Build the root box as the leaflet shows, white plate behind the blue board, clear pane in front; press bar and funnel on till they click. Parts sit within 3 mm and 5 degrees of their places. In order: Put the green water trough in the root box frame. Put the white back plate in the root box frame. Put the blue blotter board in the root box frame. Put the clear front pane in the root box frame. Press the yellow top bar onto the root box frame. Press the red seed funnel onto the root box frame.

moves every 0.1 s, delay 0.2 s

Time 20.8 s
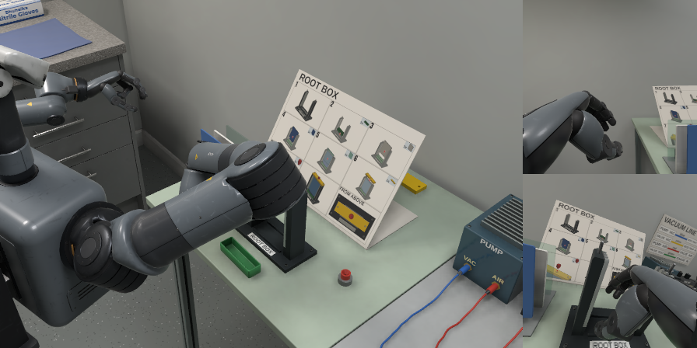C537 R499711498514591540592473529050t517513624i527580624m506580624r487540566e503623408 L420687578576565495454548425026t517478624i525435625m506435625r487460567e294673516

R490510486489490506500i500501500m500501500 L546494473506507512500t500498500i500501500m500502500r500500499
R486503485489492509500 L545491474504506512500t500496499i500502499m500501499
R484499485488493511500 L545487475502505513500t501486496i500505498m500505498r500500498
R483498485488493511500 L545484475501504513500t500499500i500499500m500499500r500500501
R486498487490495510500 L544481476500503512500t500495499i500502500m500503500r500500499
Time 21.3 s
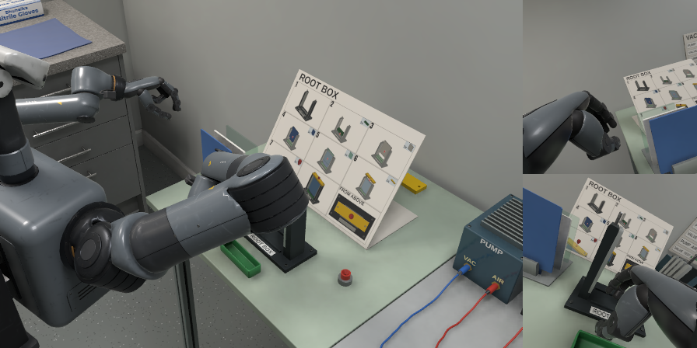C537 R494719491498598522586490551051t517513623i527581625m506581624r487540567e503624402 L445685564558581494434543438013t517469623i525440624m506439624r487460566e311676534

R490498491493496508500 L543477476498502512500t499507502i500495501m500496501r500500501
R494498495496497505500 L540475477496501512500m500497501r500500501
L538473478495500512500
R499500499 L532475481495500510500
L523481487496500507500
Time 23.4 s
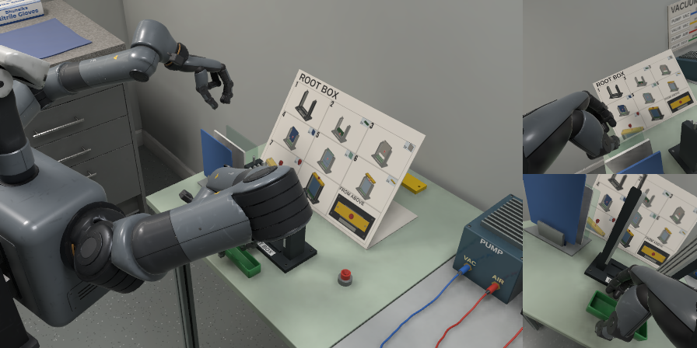C537 R485729484484598512580506559052t517513623i527581625m506581624r487540567e505627400 L476668545528595484422512438015t517469623i525437624m506438624r487460567e361665553

hold
R500499499500499500500t500505500i500495500m500495500
hold
Rt500505500i500495500m500495500
Rt500504500i500495500m500495500
Rt500504500i500495500m500495500
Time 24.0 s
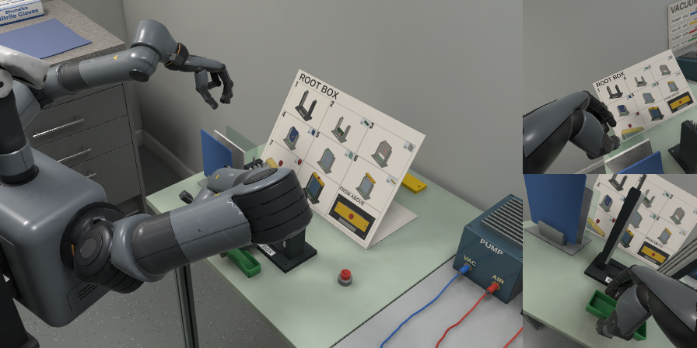C537 R485729483484598512580506560043t517517623i526576625m506576624r487540567e505627399 L476668545528595484422512438015t517469623i525437624m506438624r487460567e361665553

Ri500495500m500495500
Rt500504500i500495500m500495500
R500500499t500499500i500495500m500501500
Rt500503500i500499500m500499500
Rt501512498i500496499m500495498r500500498
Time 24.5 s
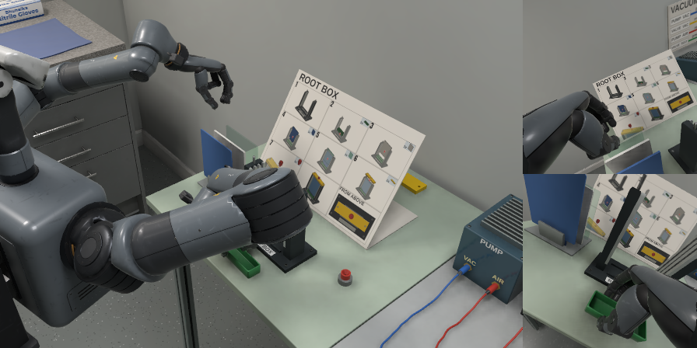C537 R485729483484598512580506560034t517520624i526570625m506570625r487540567e505627399 L476668545528595484422512438015t517469623i525437624m506438624r487460567e361665553

Rt501520496i499493498m500491497r500500497
R500499500t501520495i499491497m500491497r500500497
R500492500t501520495i499489497m500490497r500500497
R501486501r500500497
R505486506500499500500r500500497
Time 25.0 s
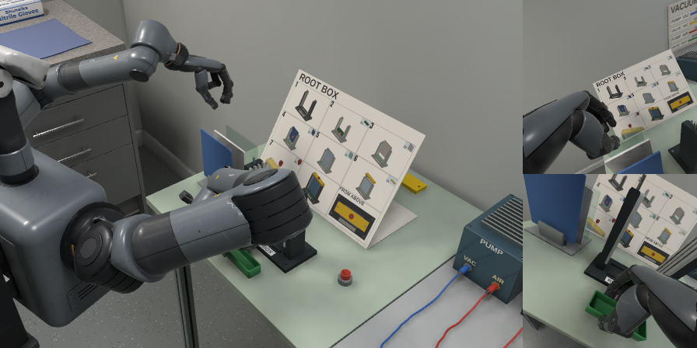C537 R485728483484598511580506560031t517522623i526569624m506570624r487540564e505627399 L476668545528595484422512438015t517469623i525437624m506438624r487460567e361665553

R510488511500498500500t502519495r500500497
R512493513500498500500
R510498511t503519495r500501497
R505500506500499500500
R501500501
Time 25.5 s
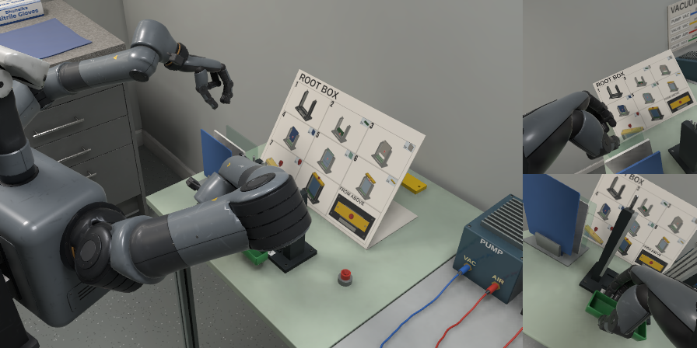C537 R490723488484598511578506562031t516522623i526569624m506570624r487540559e504627396 L476668545528595484422512438015t517469623i525437624m506438624r487460567e361665553

Rm500490497r500501499
hold
hold
R507501505
R514502510
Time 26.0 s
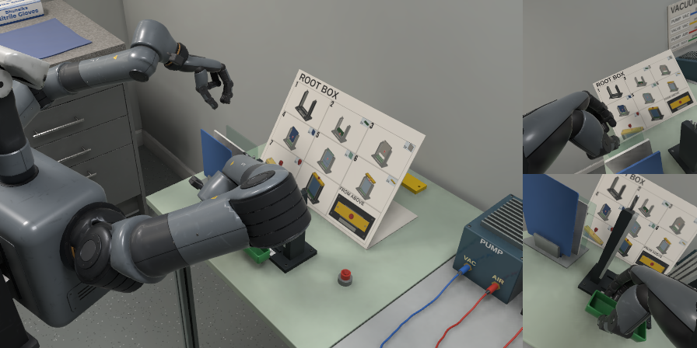C537 R490723488484598511578506562031t517522623i526569624m506569624r487542557e504626397 L476668545528595484422512438015t517469623i525437624m506438624r487460567e361665553

R517502512500500499500
R518501513
R518501514e502501509
R517501514
R517501514t499520495m500492497r500501500
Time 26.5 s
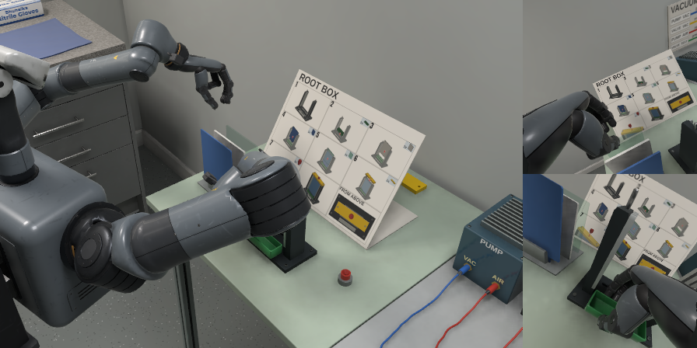C537 R499724494485598511578505562031t518522623i526569624m506569624r487542557e504625401 L476668545528595484422512438015t517469623i525437624m506438624r487460567e361665553

R516501513t496521495m500495498
R511505508
R505508503m500499500
R504506501
R504506501
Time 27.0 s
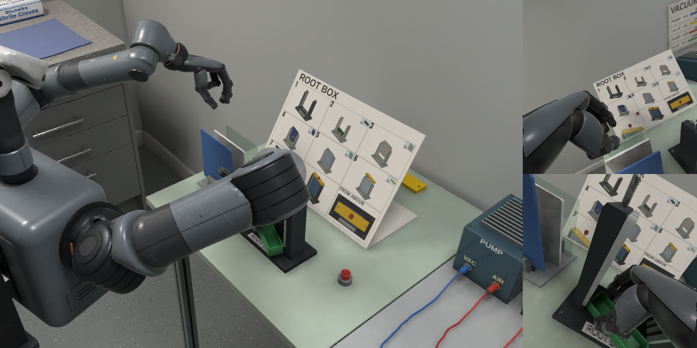C537 R505725499485598511579505562032t521518624i526569624m506563622r486543557e504625407 L475667545528595484422512438015t517469623i525437624m506438624r487460567e361665553

Rt495524494
hold
hold
R499501498t494525494i499490498
R493497494
R487497489
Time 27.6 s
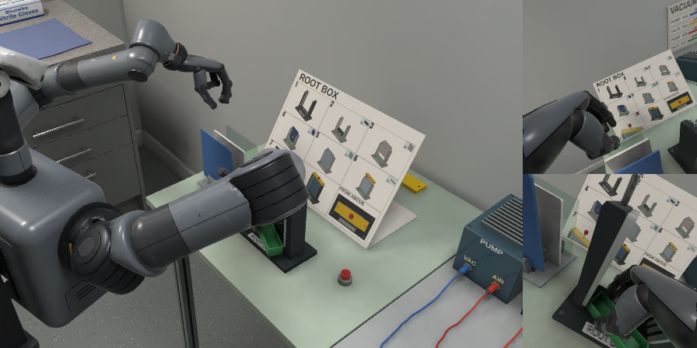C537 R505725500485598512579505562033t520517624i526569624m506564623r486543557e504625408 L475667545528595484422512438015t517469623i525437624m506438624r487460567e361665553

R483497484
R482497483
R484498486t503520495i499488497m500493498
R491499493t506519496m500491497
R497500498
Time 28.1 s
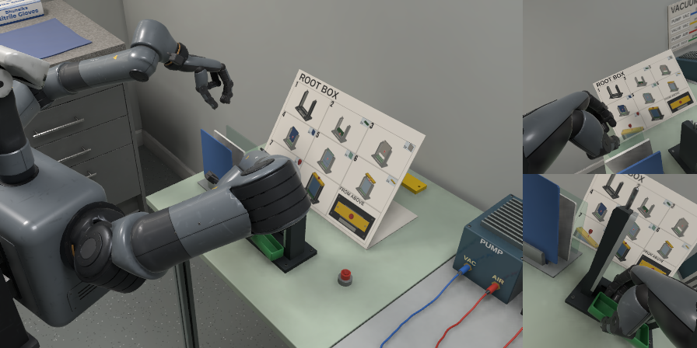C537 R498723494485598511578505562031t511522623i526570625m506569625r486543557e504625401 L476667545528595484422512438015t517469623i525437624m506438624r487460567e361665553

hold
Rt506520496m500492498
hold
hold
R499500503500496498500
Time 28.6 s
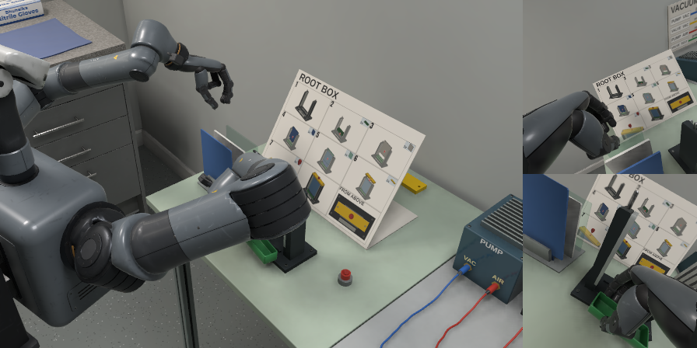C537 R495723492485598511578505562032t513522623i526571625m506568624r486543557e504625400 L476668545528595484422512438015t517469623i525437624m506438624r487460567e361665553

R498499506500493496500
R498499506500493496500e500500504
R499499505500494497500t505521495i499487497m500493498
R499499502500497498500
hold
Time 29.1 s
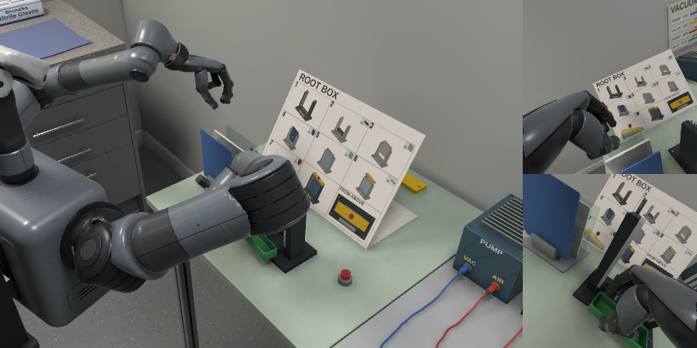C537 R495723494488599510573502568032t515521623i526571625m506568625r486543557e504625401 L476668545528595484422512438015t517469623i525437624m506438624r487460567e361665553

R500500500
hold
hold
hold
R500500500500496499500
R501500500500493499500t505521495
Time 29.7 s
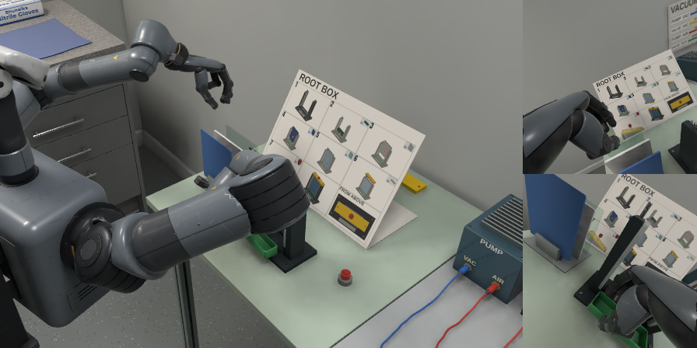C537 R495723494490599510571500570032t516521623i526571625m506568625r486543557e504625402 L476668545528595484422512438015t517469623i525437624m506438624r487460567e361665553

R502500501500493499500
R503500502500494499500
R505500504500496499500
R507500505
R508501506
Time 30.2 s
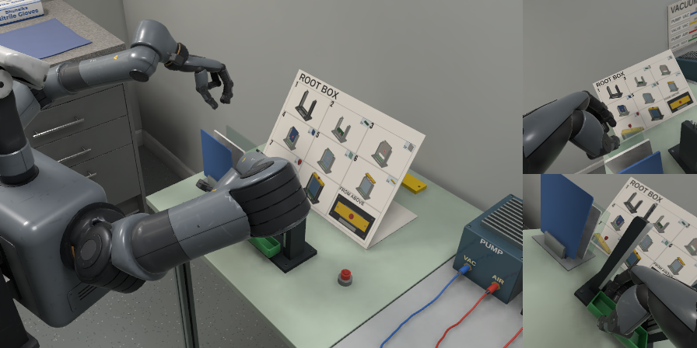C537 R496723495491599509564499577032t517521623i526571625m506567624r486543557e504625401 L476668545528595484422512438015t517469623i525437624m506438624r487460567e361665553

R509500507500501500500
R511500509
R514500511500502500500i499493498
R514500512500503500500
R513500512t509526495i500499500
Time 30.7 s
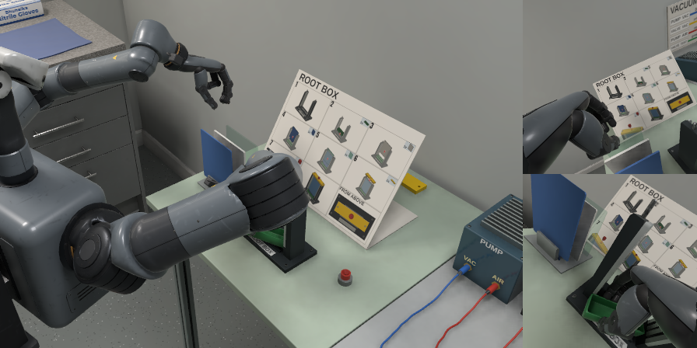C537 R501724498491599508563499578032t514518624i525564624m506568625r486543557e504625404 L476667544528595484422512438015t517469623i525437624m506438624r487460567e361665553

R509500510 L501501502
R505499507501502500500t513529495m500491497
R503499506i500497499m500493497
hold
Rt514530494
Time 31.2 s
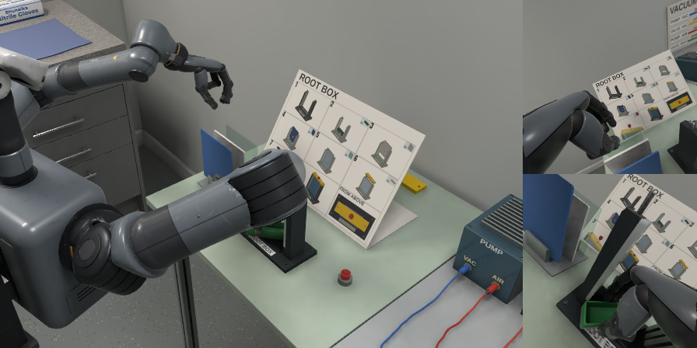C537 R504724500491599508564500577036t511513624i525562623m506569625r486543557e504624407 L476667544528595484422512438015t517469623i525437624m506438624r487460567e362665553

hold
Rt515530495i500499500
hold
R501499506t516530494m499493498
R498499503501504500500
R493498499501506500500
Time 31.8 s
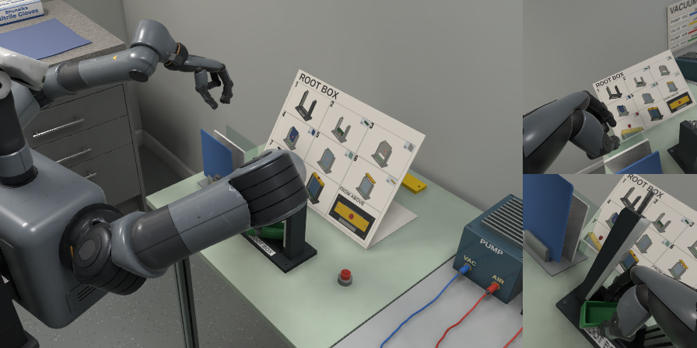C537 R504724500491599508564500577036t512513624i525561623m506570625r486543557e504625407 L476667544528595484422512438015t517469623i525437624m506438624r487460567e362665553

R490498497501507500500
R489497497500507499500e500500498
R489497496500507499500t508528494i499495498e500500499
R490498495500507500500t504526494i499493497
R492499495500507500500t500524495i499490497m499492497 L501500500
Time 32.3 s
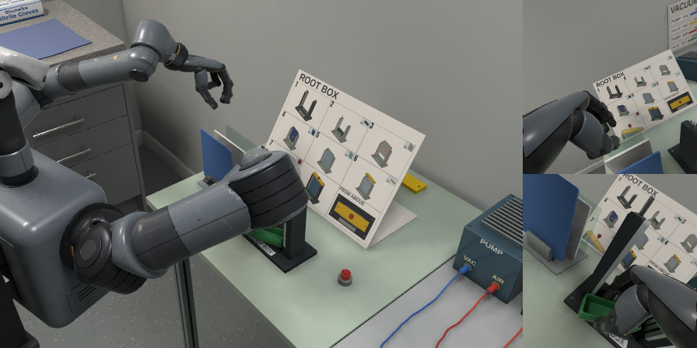C537 R500724497492599508569500573034t522516624i525564624m506569625r486543557e504624405 L476667545528595484422512438015t517469623i525437624m506438624r487460567e361665553

R492500494500506500500t497521495i499488497
hold
R498499498 L500500499500501500500
Rt497521495
L501500500500500500500
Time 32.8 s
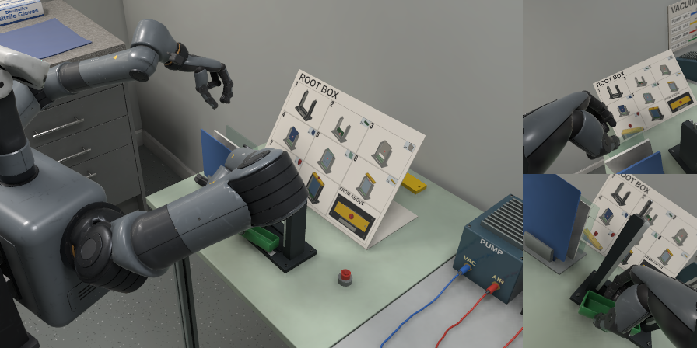C537 R496723495493599510576499565032t524520624i525567624m506570625r486543557e503624405 L476667545528595484422512438015t517469623i525437624m506438624r487460567e361665553

Rt496521495 L500500500
R500500500
hold
R499500501 L499500501
L499500501
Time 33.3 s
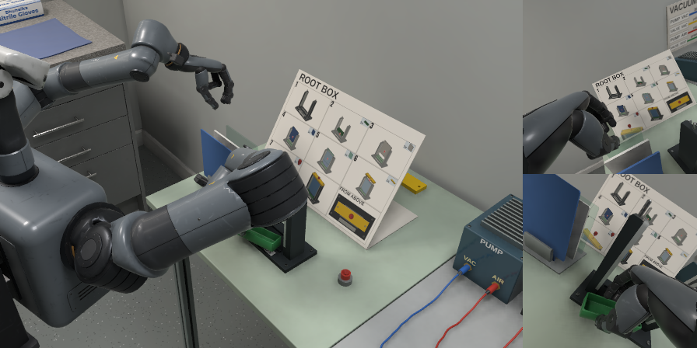C537 R496723494493599510576499565033t520520624i525567624m506572625r486543557e503624405 L476668545528595484422512439015t517469623i525437624m506438624r487460567e362665553

hold
hold
R502500498501503499500
R504499496503506499500t498521495m500489497
R505499495504509498500
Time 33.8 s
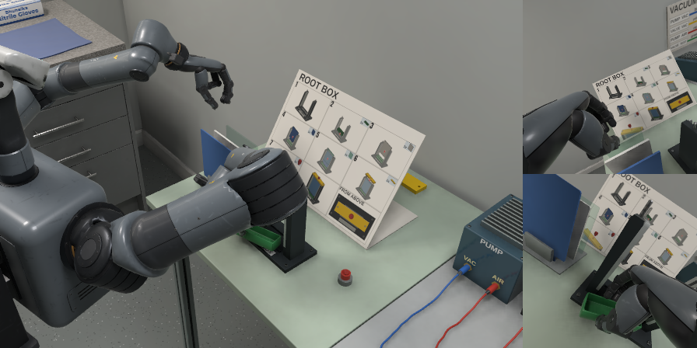C537 R496723495493599510576499565033t520520624i525567624m506572625r486543557e503624405 L476668545528595484422512439015t517469623i525437624m506438624r487460567e361665553

R506499495504510498500
R505499496503509498500
R504499497502507499500
R502500498
hold
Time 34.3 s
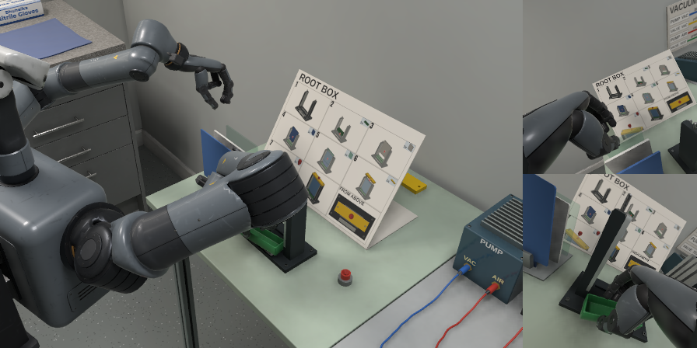C537 R499723492498599517585493551033t518520624i525566624m506572626r486543557e503624405 L476668545528595484422512439015t517469623i525437624m506438624r487460567e361665553

hold
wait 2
R501500501501503500500
R503499502501505500500
R504499503501506500500
R504500504502506500500
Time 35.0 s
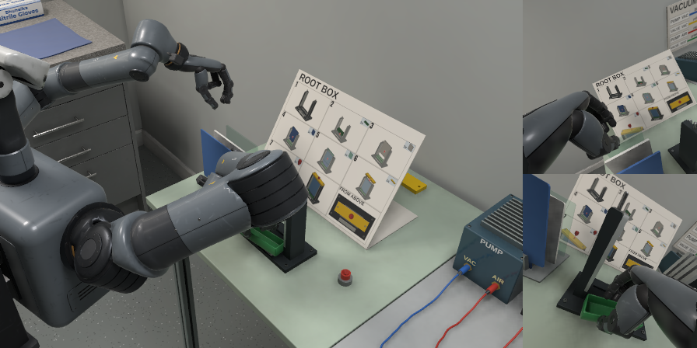C537 R499723492498598518587492548033t517520624i525566624m506572626r486543557e503624405 L476668545528595484422512439015t517469623i525437624m506438624r487460567e361665553

R505500505501505500500
R506500506500503500500
R507500507500502499500
R507501507
R509500507500501500500
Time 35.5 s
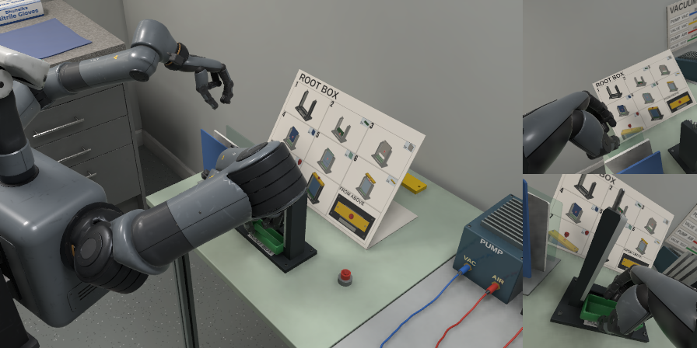C537 R502723495500598520591492540033t517520624i525566624m506572626r486543557e503623410 L476668545528595484422512439015t517469623i525437624m506438624r487460567e361665553

R509500507
R507500504t502520495m500486495
hold
hold
hold
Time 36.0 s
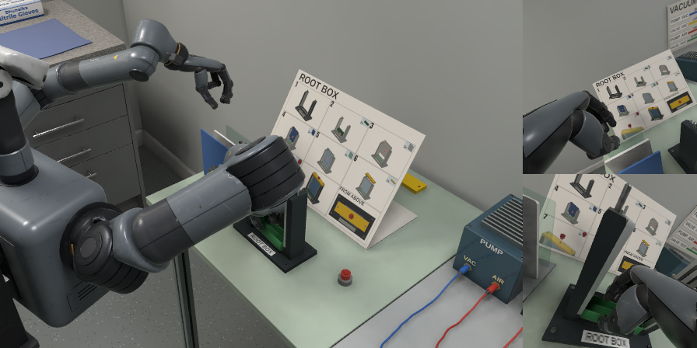C537 R506723498501598520592492539029t517522624i525562623m506572626r486543557e502623413 L476668545528595484422512439015t517469623i525437624m506438624r487460567e361665553

hold
R501500500501498498500e503503496
R501500500502495497500e503504494
R501501500503494497500
R500502500502495497500
R500504500502498498500t500518496i500498500m500488496
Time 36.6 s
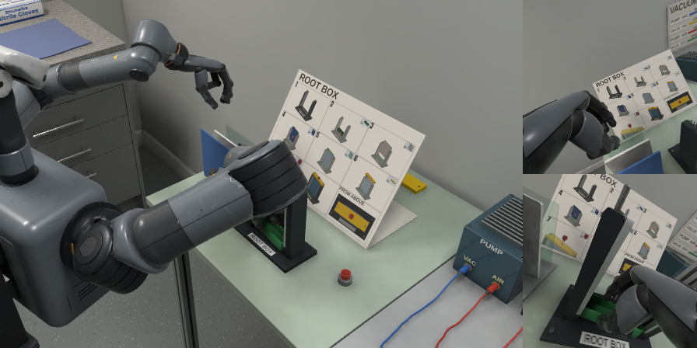C537 R507723499502598522590488543026t518523623i525562623m506569625r486543557e503624411 L476668545528595484422512439015t517469623i525437624m506438624r487460567e361665553

R501506500
R501506501
hold
R502506501
hold
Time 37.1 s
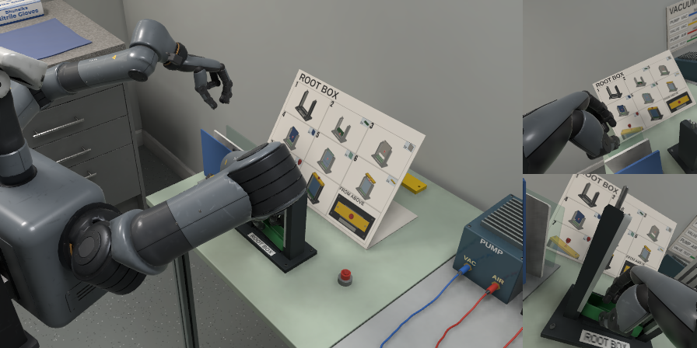C537 R506723498504597525588485545020t518527623i524557622m506570626r486543557e504624411 L475667544528595484422512439015t517469623i525437624m506438624r487460567e361665553

hold
R501501500499499500500t500508498m500493498
R501497500498498501500t500501500m500499500
R501496501496496503500t500499500i500501500m500501499
R501496501494493504500t500498500i500502500m500501499
R500497501493491505500t500497500i500503500m500502499
R500498501492490505500t500497500i500504500m500503500
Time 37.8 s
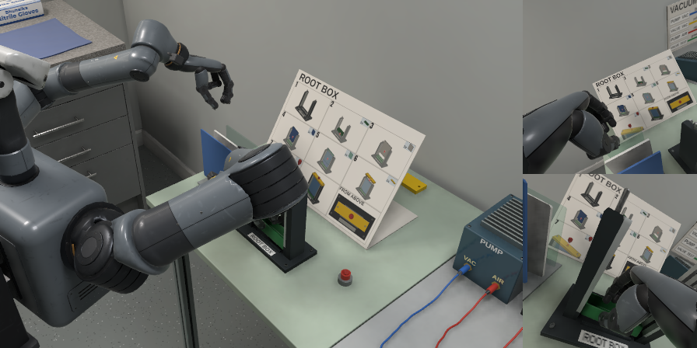C537 R506723499502598521586488549021t518526623i524557622m506571626r486543557e503624409 L476668545528595484422512439015t517469623i525437624m506438624r487460567e361665553

R500499501494492504500t499491500i501514502m500507500r500498504
R500499501496495503500t499487500i502520502m500511499r500499505
Ri502517502m500507500r500499505
R500499500i501510501m500503500r500499505
Rr500499505
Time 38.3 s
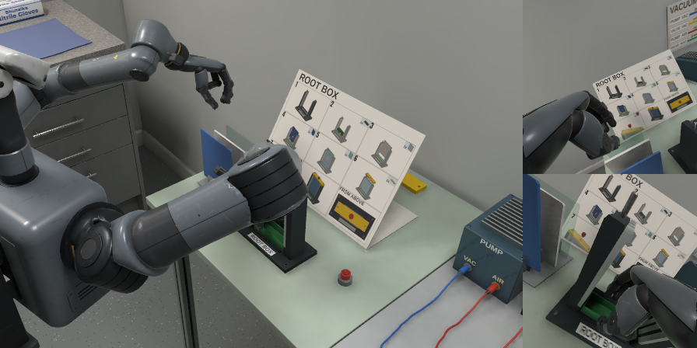C537 R506722499492599510579500561036t518520623i525568624m506577625r487542559e503623407 L476668545528595484422512439015t517469623i525437624m506438624r487460567e361665553

hold
Rt500500501
hold
hold
R496491497 L504508500501499503500t500499500m500501500
R491483493 L509518500502499505500t501492498i500503499m500504498r500500498
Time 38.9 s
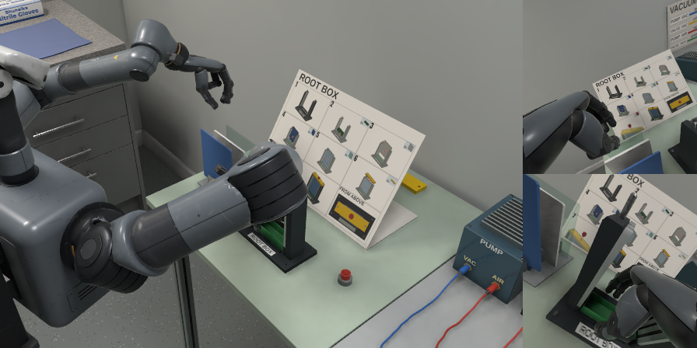C537 R506722499491599509578501562054t517511624i527581625m506582625r487540566e503623406 L476668545528595484422512439015t517469623i525437624m506438624r487460567e361665553

R483484486 L513528501503499507500t500498500i500499500m500501500r500499500
R476490480 L513536502505498507500t501492498i500503499m500503499r500500499
R474493479 L508538502504499504500t501487496i499506499m500506498r500500497
R474492479 L502536500t499504501i500499501m500499501r500500501
R481484483500499500500 L499530500i500498502r500500502e495511499
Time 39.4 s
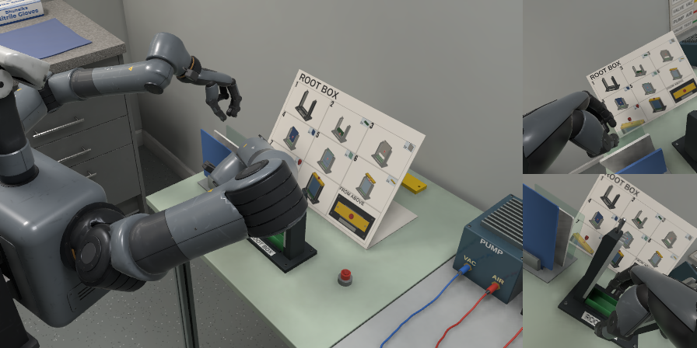C537 R499715493491599509578501562054t517511624i527581625m506582625r487540566e502624398 L481679546519598489422508438009t517464622i525438624m506440624r487459566e368667552

R492474488501499500500 L499524500t499510503i500497501
R503463492501498499500 L500519499
R511455495501498499500 L501515499
R516451494502499499500 L500508500
R518452490503499498500e498532474
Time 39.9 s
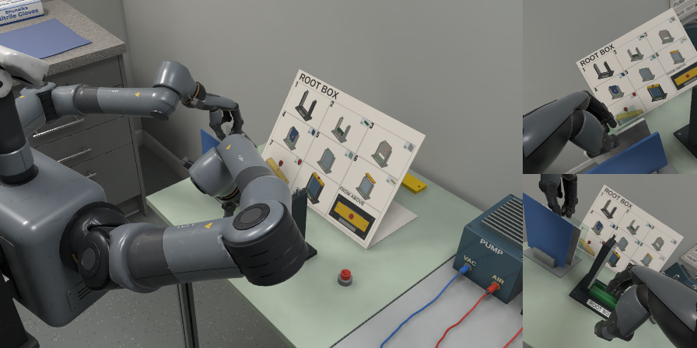C537 R492703485492599511577499563054t517511624i527581625m506582625r487540566e502632382 L481695546518598490422508438012t517468623i525439625m506439625r487460567e366673552

R523457482503500497500e496537473
R527464473503501495500e492541472
R531472466504502494500
R532480462504504493500
R532482461503505493500
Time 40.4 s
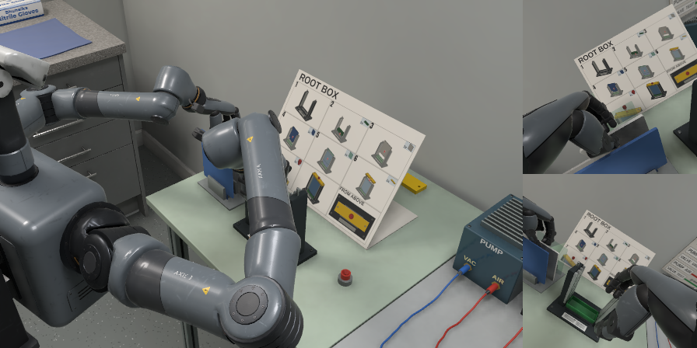C537 R503679477497599517576491564054t517511624i527581625m506582625r487540566e500652366 L481697546518598490422508438013t517468624i525439625m506439625r487460567e365674552

R532482460501505493500 L500500500
R531480461500505493500e482523487
R531479462498506494500
R530477463496507495500
R528476466496507496500
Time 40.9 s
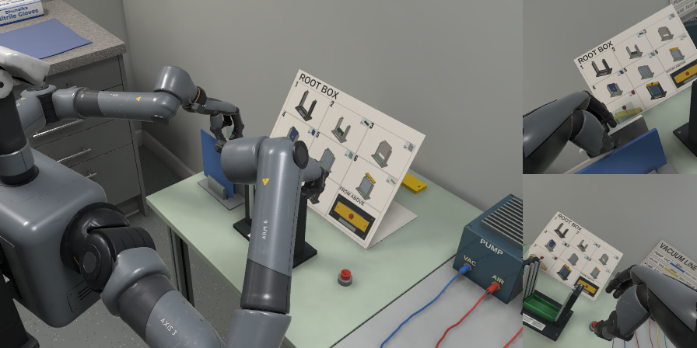C537 R518670458510597522579479558054t517511624i527581625m506582625r487540566e490674355 L481697546518598490422508438013t517468624i525439625m506439625r487460567e365674552

R522480474496505497500
R515486483497504497500
R508492491
hold
hold
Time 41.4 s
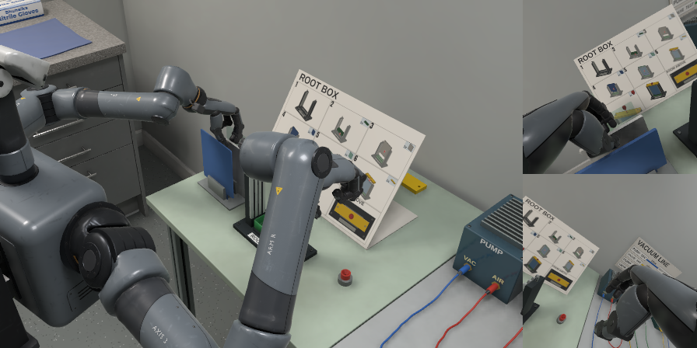C537 R533658439519597514583476550054t517511624i527581625m506582625r487540566e488674354 L481697546518598490422508438013t517468624i525439625m506439625r487460567e365674552

hold
hold
L500501500t500494500i500505500m500505500
hold
L500501500501499501500t500494500i500505500m500506500
L500500500t500495500i500505500m500506500
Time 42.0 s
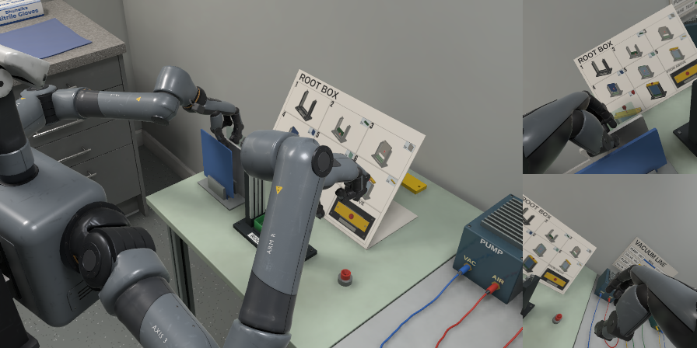C537 R533657438520597514583476550054t517511624i527581625m506582625r487540566e488674354 L481697546518598490422508438008t517465624i525441625m506442625r487460567e365674552

Lt500500499i500505500m500501500
Lt501494498i500502499m500503498
Lt502483494i500506497m500507496r500500498
Lt503474490i499510495m500511494r500500497
R500500500 Lt504473488i499512495m500512493r500500497
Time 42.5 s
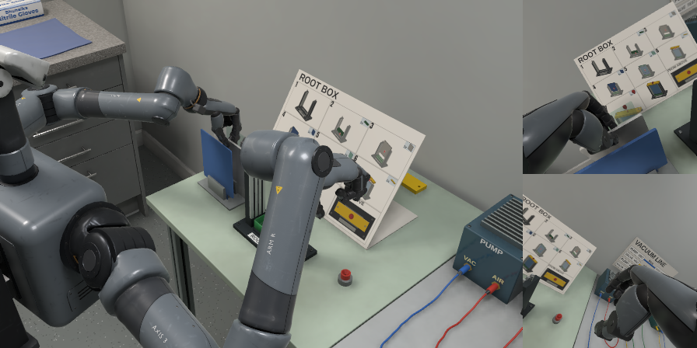C537 R533657438520597514583476550054t517511624i527581625m506582625r487540566e488674354 L481697546517598491423508437002t516464624i524445625m506445625r487460567e366674552

L499498499m500513493r500500497
L499488499t504475489r500500497
L500477500r500500497
L502469498r500500497
L506465494
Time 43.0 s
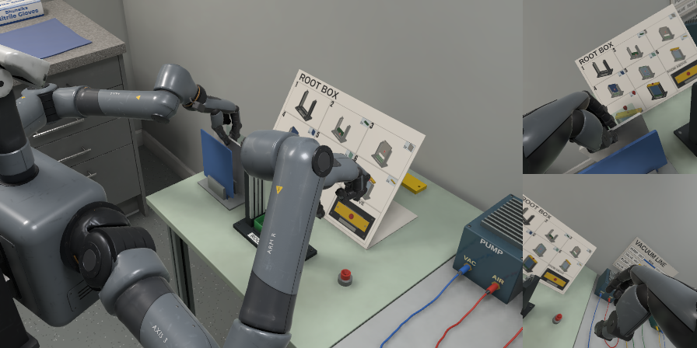C537 R534657438520597514583476550054t517511624i527581625m506582625r487540566e488674354 L481694546517598491423508437000t516461623i524445624m506445625r487460562e366673552

L515468485r500499497
L522475476501500499500e529486496
L527477470e531483494
L529476468501501499500r500499499
L528473467501501499500
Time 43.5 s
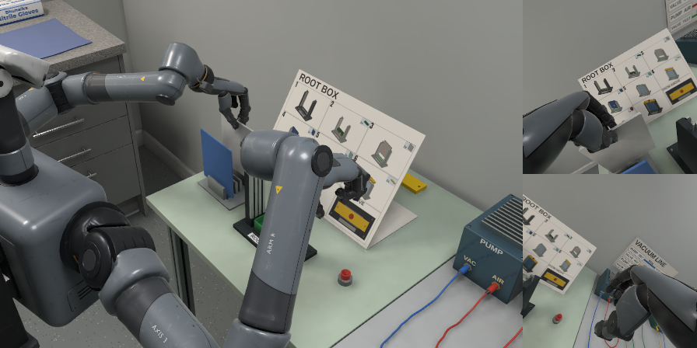C537 R534657438520597514583476550054t517511624i527581625m506582625r487540566e488674354 L488678538518598491423509437000t516461623i524445625m506445625r487459558e376666551

L526470466
L524468467500500499500
L523467468
L522467469501499499500
L521467468
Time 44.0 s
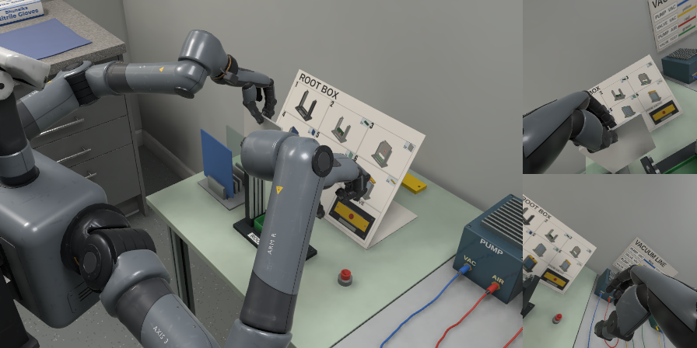C537 R534657438520597514583476550054t517511624i527581625m506582625r487540566e489674354 L503663519519598492422510438000t516461623i524445625m506445625r487458557e395655544

L516471464499500500500
L510475462e521478477
L503483469499500501500e514484483
L499489478499500501500e508489489
L498495490
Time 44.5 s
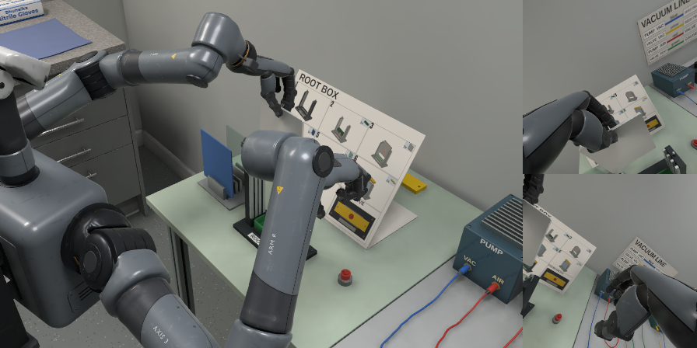C537 R534657438520597514583476550054t517511624i527581625m506582625r487540566e488674354 L512648500518598492422509438000t516461623i524445625m506445625r487458557e409643530

L499498498
hold
hold
L500499500
hold
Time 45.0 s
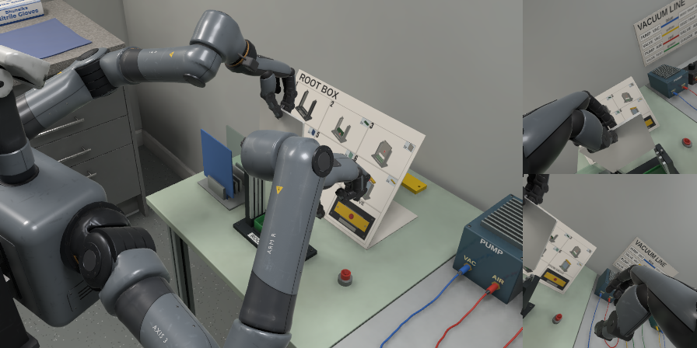C537 R534657438520597514583476550054t517511624i527581625m506582625r487540566e488674354 L511646496517598491422508437000t516461623i524445625m506445625r487458557e412640528

hold
hold
L499504500501501500500
L498509499501501499500
L497510499501502498500
L498508499i499513494
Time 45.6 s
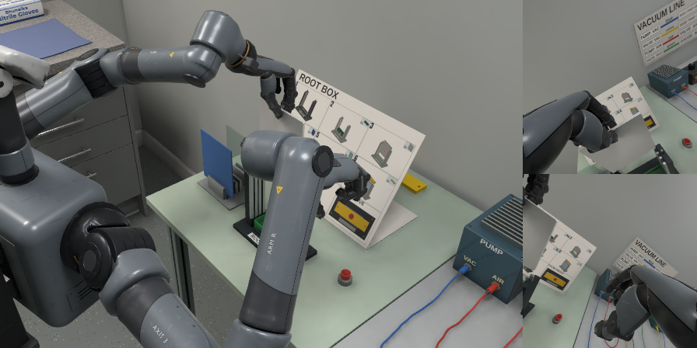C537 R534657438520597514583476550054t517511624i527581625m506582625r487540566e488674354 L511647496517598491422508438000t516461623i524445625m506445625r487458557e411641528

L499505500
L499502499
hold
hold
hold
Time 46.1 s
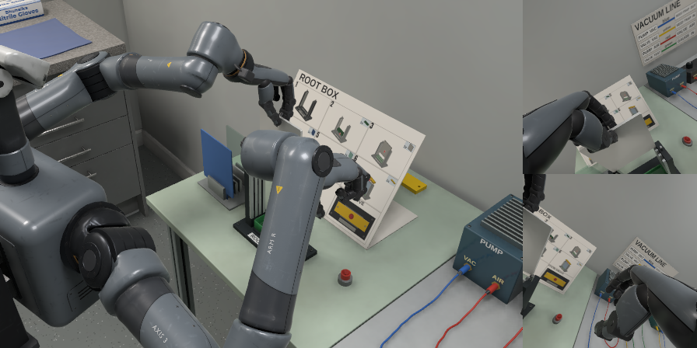C537 R534657438520597514583476550054t517511624i527581625m506582625r487540566e488674354 L510650496519598492421510439000t516461623i524445624m506445625r487458557e410643530

L500503500
L500507500
L500509500501500500500
L500509500
hold
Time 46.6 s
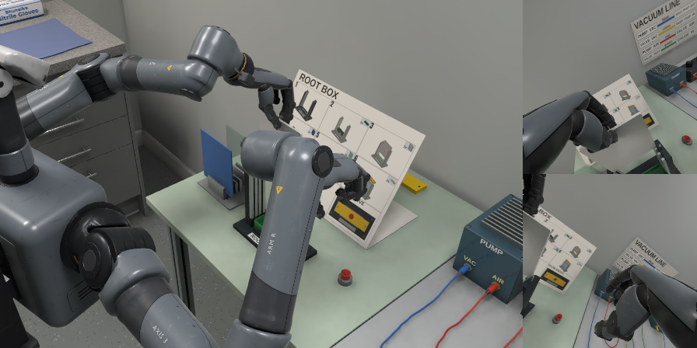C537 R534657438520597514583476550054t517511624i527581625m506582625r487540566e488674354 L510653496519598492421510439000t516461623i524445624m506445625r487458557e410644530

hold
hold
hold
L499509500500500501500
L499519500
L500529500
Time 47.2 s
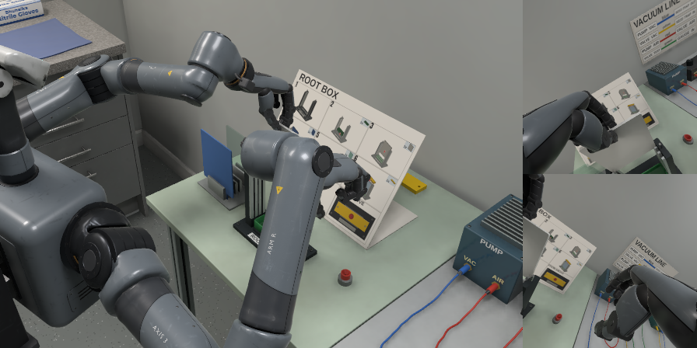C537 R534657438520597514583476550054t517511624i527581625m506582625r487540566e488674354 L510655496519598493421510439000t516461623i524445624m506445625r487458557e410646531

L500536500
L499540500e495520507
L500541500e494517507
L500539500
L499536500
